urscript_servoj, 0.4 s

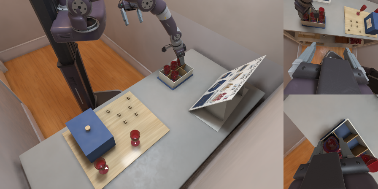R joints -5 68 35 41 0 14 0, 616 -145 93, 35 3 -94, 8 -100 0, 55. L joints -10 12 42 128 -60 -44 7, 318 9 300, 22 -65 -73, -90 -43 11, 94. Torso joints 893. Base. Camera 226 -984 845, 9 61 -79, 99 -13 1
servoj([-0.0794, 1.1870, 0.6187, 0.7224, 0.0029, 0.2530, -0.0073]) # right
rq_move(106) # right
servoj([-0.1700, 0.2171, 0.7259, 2.2299, -1.0422, -0.7678, 0.1178]) # left
rq_move(0) # left
set_torso([0.893])
set_base([0.000, 0.000, 0.0000])

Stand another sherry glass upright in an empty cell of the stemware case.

servoj([-0.0524, 1.0234, 0.7351, 0.7914, 0.0066, 0.2308, -0.0113]) # right
servoj([-0.1722, 0.2306, 0.7450, 2.2142, -1.0250, -0.7762, 0.0966]) # left
set_torso([0.899])
set_base([0.000, 0.000, 0.0004])
